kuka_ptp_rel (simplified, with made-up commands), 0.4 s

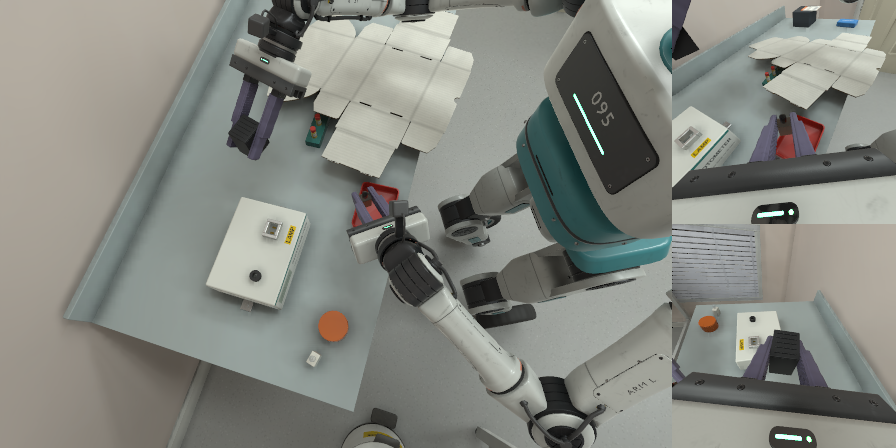R joints 58 36 -34 88 -107 69 -15, 657 -146 1010, 56 59 -59, 73 -69 0, 39. L joints 42 28 -46 108 -105 64 -27, 454 -53 897, 13 -80 -58, -99 -16 -1, 23. Torso joints 315. Base. Camera 512 245 1586, 1 -34 -94, -98 17 -8

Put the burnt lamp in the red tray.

R: PTP_REL {A1 -0.01, A2 -0.01, A3 0.00, A4 -0.07, A5 0.02, A6 -0.02, A7 -0.05}
R: GRIP(0.0)
L: PTP_REL {A1 -3.70, A2 1.11, A3 -1.49, A4 2.38, A5 -2.68, A6 -2.36, A7 0.37}
L: GRIP(0.4)
